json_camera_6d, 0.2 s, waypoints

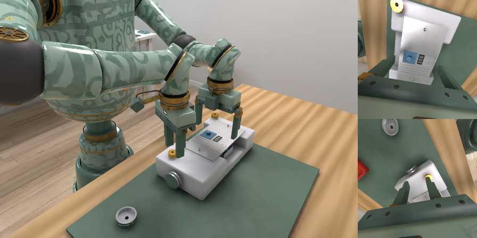R -11 70 622, -1 86 51, -50 -45 74, 42. L 108 24 731, -1 86 51, 78 32 -53, 110. Base. Camera 513, 0 -86 -51
{"right": {"position": [-0.011, 0.070, 0.622], "rotation": [-0.863, 0.255, -0.436, -0.505, -0.445, 0.739], "gripper": 0.042}, "left": {"position": [0.108, 0.024, 0.731], "rotation": [0.624, -0.397, 0.674, 0.782, 0.322, -0.534], "gripper": 0.110}, "base": [0.000, 0.000, 0.000]}

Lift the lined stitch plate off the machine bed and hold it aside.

{"right": {"position": [-0.011, 0.070, 0.622], "rotation": [-0.857, 0.260, -0.445, -0.515, -0.443, 0.734], "gripper": 0.042}, "left": {"position": [0.108, 0.038, 0.739], "rotation": [0.623, -0.397, 0.674, 0.782, 0.322, -0.534], "gripper": 0.110}, "base": [0.000, 0.000, 0.000]}
